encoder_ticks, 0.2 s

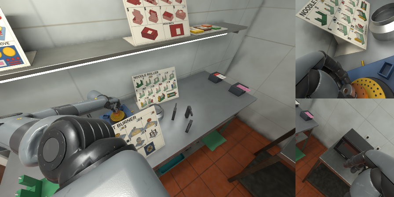R joints 45 99 -13 100 -85 83 -159, 511 -329 586, 0 0 -100, 100 0 0, 96, tips 17 -13 122, 29 106 123, 6 107 125, -18 107 121. L joints -56 54 25 102 64 -28 5, 235 669 130, -1 1 -100, -91 -42 0, 19, tips 17 -28 123, 25 -63 125, 6 -63 124, -14 -43 56. Torso joints 857. Base. Head 54 43. Camera 99 68 768, 43 60 -68, 81 -58 0
2564,3177,1897,3186,1077,2990,237,96,17,-13,122,29,106,123,6,107,125,-18,107,121,1412,2667,2334,3208,2777,1724,2104,19,17,-28,123,25,-63,125,6,-63,124,-14,-43,56,857,0,0,2048,2668,2536

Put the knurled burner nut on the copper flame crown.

2560,3180,1899,3186,1079,2988,236,96,17,-13,122,29,106,124,6,107,125,-18,107,121,1411,2667,2334,3209,2777,1724,2105,4,20,-54,114,24,-48,119,6,-51,119,-13,-42,57,857,0,0,2048,2668,2536
